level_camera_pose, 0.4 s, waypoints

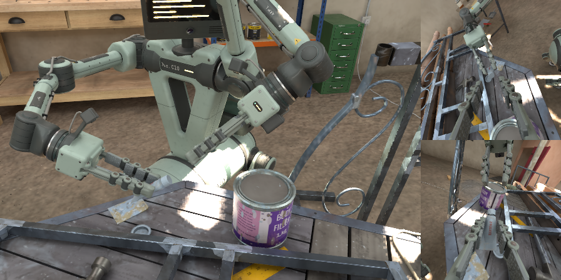R -121 416 516, 91 37 -17, -14 -10 -99, 26. L -16 344 520, -75 66 -5, 25 35 90, 39. Camera 505, 0 52 85, 100 0 0
R470604379591537483486490401026 L496586380425566495525535590039

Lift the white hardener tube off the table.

R470602379596523482484489402000 L489591379423564496537549579039
